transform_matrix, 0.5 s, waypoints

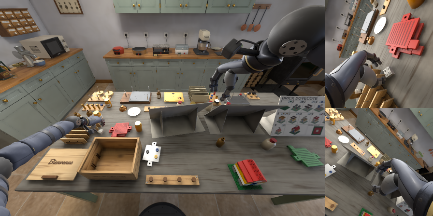R 461 -205 482, -1 0 -100, 99 14 -1, 43, tips 15 18 124, 24 76 126, 6 76 126, -10 40 66, -22 39 60. L 620 470 60, 12 23 -97, -88 47 0, 42, tips 15 -18 124, 23 -75 125, 7 -75 125, -10 -40 66, -21 -39 60. Base. Head 0 43. Camera 133 0 711, 73 0 -68, 0 -100 0
right matrix: -0.140 0.990 -0.006 0.461 0.990 0.140 0.004 -0.205 0.005 -0.006 -1.000 0.482; gripper: 0.043; thumb: 0.015 0.018 0.124; index: 0.024 0.076 0.126; middle: 0.006 0.076 0.126; ring: -0.010 0.040 0.066; little: -0.022 0.039 0.060
left matrix: -0.449 -0.885 0.124 0.620 -0.855 0.466 0.229 0.470 -0.261 -0.003 -0.965 0.060; gripper: 0.042; thumb: 0.015 -0.018 0.124; index: 0.023 -0.075 0.125; middle: 0.007 -0.075 0.125; ring: -0.010 -0.040 0.066; little: -0.021 -0.039 0.060
base: 0.000 0.000 0.000
head: 0.000 0.751

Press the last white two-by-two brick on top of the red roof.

right matrix: -0.140 0.990 -0.006 0.461 0.990 0.140 0.005 -0.205 0.005 -0.006 -1.000 0.482; index: 0.024 0.075 0.125; little: -0.021 0.039 0.060
left matrix: -0.444 -0.889 0.114 0.620 -0.859 0.458 0.230 0.471 -0.257 0.004 -0.966 0.022; gripper: 0.031; thumb: 0.015 -0.024 0.124; index: 0.023 -0.068 0.125; middle: 0.007 -0.069 0.125
head: 0.002 0.751
